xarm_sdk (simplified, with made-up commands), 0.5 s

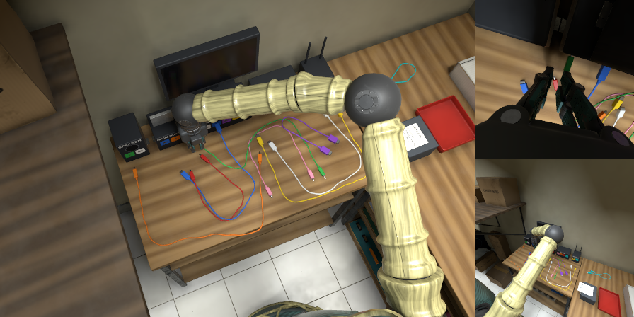R 791 64 84, 5 0 -100, -1 -100 0, 17. Camera 206 136 1320, 36 -13 -92, -36 -93 -1
arm.set_servo_cartesian([790.9, 64.4, 84.1, 179.9, -2.7, -0.5])
arm.set_gripper_position(130)

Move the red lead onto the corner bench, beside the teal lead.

arm.set_servo_cartesian([761.2, 105.1, 48.7, 180.1, 0.1, -1.1])
